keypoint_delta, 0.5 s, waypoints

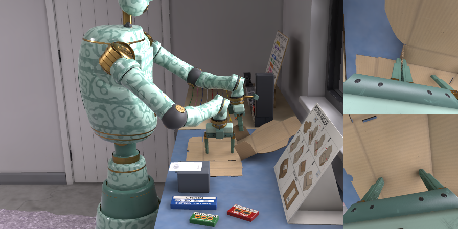R 176 686 1788, 1 99 14, 100 0 -8, 96. L 287 635 1923, 12 99 1, -7 2 -100, 3. Base. Camera 702, -1 28 96, 100 4 0

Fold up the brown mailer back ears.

R500510498497501504506499498 L448511502510497493511498502 B500500500
